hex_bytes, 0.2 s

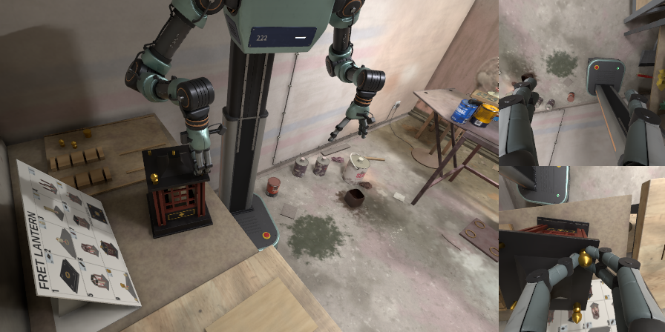R -86 574 611, 3 100 -4, 51 -5 -86, 4, tips 0 -10 145, 12 13 146, -12 9 146. L 459 614 906, 0 100 0, -94 0 -34, 126, tips 0 75 145, 12 -74 147, -12 -74 147. Base. Camera 1669, 7 67 74, 99 -11 0

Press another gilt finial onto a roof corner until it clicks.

7FD7F6832800800800FFF8008907A480078A7C280079B7CD800800800800800800000800800800800800800800800800800800800
